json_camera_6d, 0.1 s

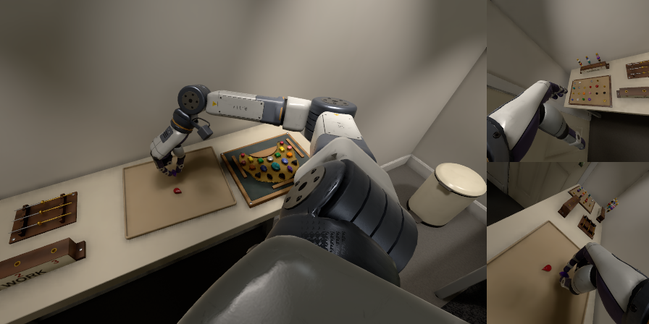R -202 25 676, 0 69 72, -88 34 -33, 3, tips 15 33 125, 16 58 125, 6 44 71, -10 40 63, -21 39 57. L -579 159 110, 0 69 72, 86 37 -36, 96, tips 15 12 123, 21 -106 124, 4 -106 125, -13 -107 122, -28 -104 102. Head -59 46. Camera 567, 0 -70 -72
{"right": {"position": [-0.202, 0.025, 0.676], "rotation": [0.476, 0.633, -0.610, -0.879, 0.342, -0.331], "gripper": 0.003, "thumb": [0.015, 0.033, 0.125], "index": [0.016, 0.058, 0.125], "middle": [0.006, 0.044, 0.071], "ring": [-0.010, 0.040, 0.063], "little": [-0.021, 0.039, 0.057]}, "left": {"position": [-0.579, 0.159, 0.110], "rotation": [0.515, -0.617, 0.595, 0.857, 0.370, -0.358], "gripper": 0.096, "thumb": [0.015, 0.012, 0.123], "index": [0.021, -0.106, 0.124], "middle": [0.004, -0.106, 0.125], "ring": [-0.013, -0.107, 0.122], "little": [-0.028, -0.104, 0.102]}, "head": [-1.030, 0.802]}

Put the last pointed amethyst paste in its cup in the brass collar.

{"right": {"position": [-0.138, 0.023, 0.677], "rotation": [0.466, 0.634, -0.617, -0.885, 0.334, -0.325], "gripper": 0.000, "thumb": [0.015, 0.035, 0.124], "index": [0.015, 0.057, 0.125], "middle": [0.006, 0.044, 0.072], "ring": [-0.010, 0.041, 0.064], "little": [-0.021, 0.039, 0.057]}, "left": {"position": [-0.579, 0.160, 0.110], "rotation": [0.514, -0.617, 0.596, 0.858, 0.369, -0.358], "gripper": 0.096, "thumb": [0.015, 0.012, 0.123], "index": [0.021, -0.106, 0.124], "middle": [0.004, -0.106, 0.125], "ring": [-0.013, -0.107, 0.122], "little": [-0.028, -0.104, 0.102]}, "head": [-1.027, 0.802]}
